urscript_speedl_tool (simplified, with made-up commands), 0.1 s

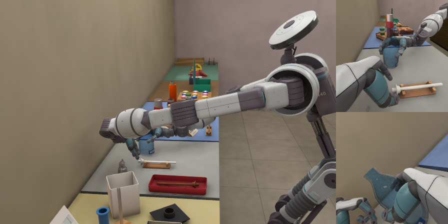R -171 749 1788, -66 23 -71, -73 -1 68, 75, tips 25 11 153, 32 105 154, 7 107 155. L -199 773 1635, 49 87 -10, 1 -12 -99, 30, tips 21 -23 153, 22 -93 155, 9 -54 93. Base. Camera 848, -1 31 95, 100 3 0

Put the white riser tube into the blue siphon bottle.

right: speedl(in_tool([0.000, 0.000, 0.000, 0.00, 0.00, 0.00]), a=5)
right: rq_move(127)
right: set_thumb([0.000, 0.000, 0.000])
right: set_index([0.000, 0.000, 0.000])
right: set_middle([0.000, 0.000, 0.000])
left: speedl(in_tool([-0.056, -0.018, 0.080, -0.06, -0.02, -0.04]), a=5)
left: rq_move(191)
left: set_thumb([0.000, 0.000, 0.000])
left: set_index([0.000, 0.000, 0.000])
left: set_middle([0.000, 0.000, 0.000])
set_base([0.000, 0.000, 0.00])
